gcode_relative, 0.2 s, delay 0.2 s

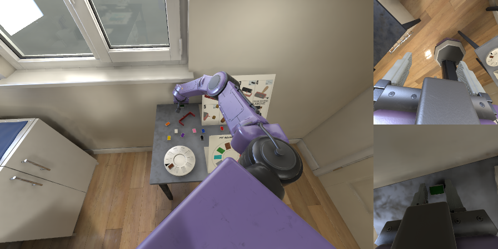R 642 -486 23, 30 -28 -91, -69 -73 -1, 38. L 468 310 437, 0 0 -100, 0 -100 0, 94. Base. Head -42 54. Camera 105 -49 736, 44 -39 -81, -67 -74 0

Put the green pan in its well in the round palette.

T1 G91 G1 X-0.6 Y-0.7 Z6.6 A0.0 B0.0 C0.0 S25.2
